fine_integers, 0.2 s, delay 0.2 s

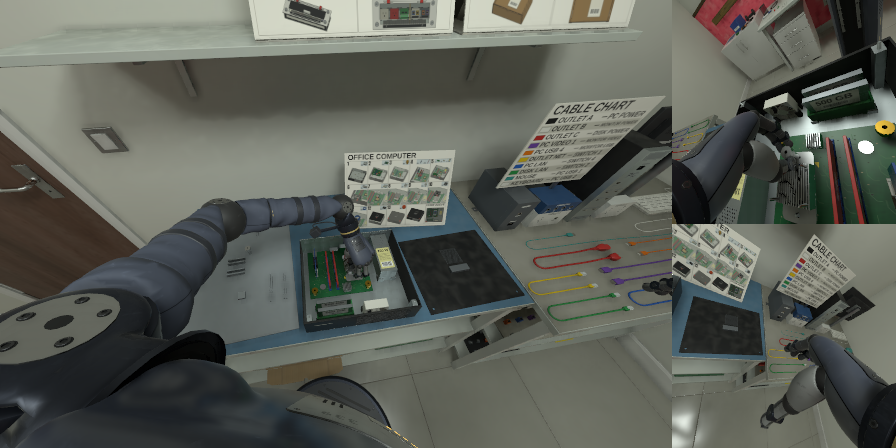R 410 -410 374, 0 0 -100, 100 0 0, 96, tips 15 -12 123, 21 106 124, 4 106 125, -13 107 122, -28 104 102. L 479 102 74, -1 -1 -100, 56 83 -1, 11, tips 15 -34 124, 24 -60 125, 6 -60 125, -10 -43 56, -22 -42 51. Base. Camera 122 28 727, 60 24 -76, 37 -93 0
40996,-40966,37404,-22213,-22214,6,9600,1495,-1205,12306,2111,10565,12424,395,10633,12532,-1254,10669,12162,-2815,10436,10223,47882,10229,7356,-9236,-29958,148,1142,1534,-3370,12395,2383,-6008,12479,647,-6016,12465,-1019,-4314,5616,-2178,-4179,5111,0,0,0

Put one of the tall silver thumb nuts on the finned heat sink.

41000,-40980,37398,-22215,-22215,6,9600,1492,-1200,12307,2112,10562,12425,393,10631,12533,-1256,10666,12164,-2816,10434,10224,47870,10232,6488,-9209,-29954,266,32,1734,-4758,12002,2184,-5317,12284,548,-5432,12286,-1032,-4344,5602,-2136,-4176,5107,1,0,-4
